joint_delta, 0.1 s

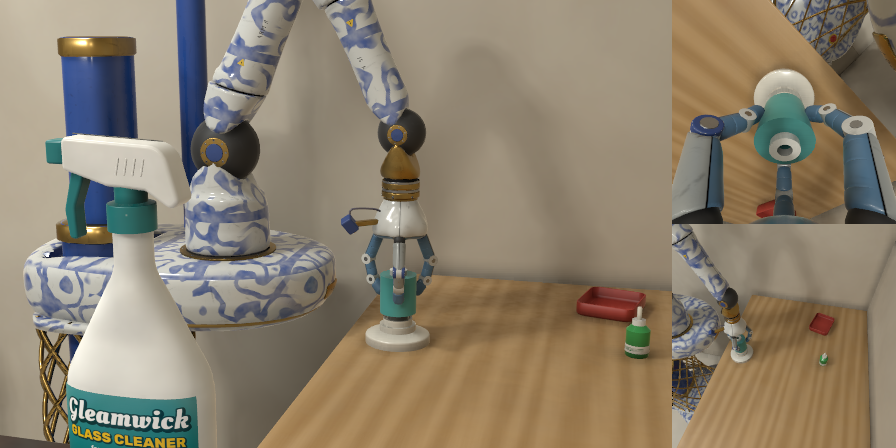R joints -2 16 -2 140 2 24 -101, 350 4 887, -1 0 -100, -17 98 0, 50, tips 0 -33 146, 29 18 146, -28 16 146. Torso joints 545. Base. Camera 604 -1340 1285, -25 94 -21, 97 26 0

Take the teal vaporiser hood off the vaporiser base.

R504421497482492598500485t500525490i469480484m530483484 B500500500
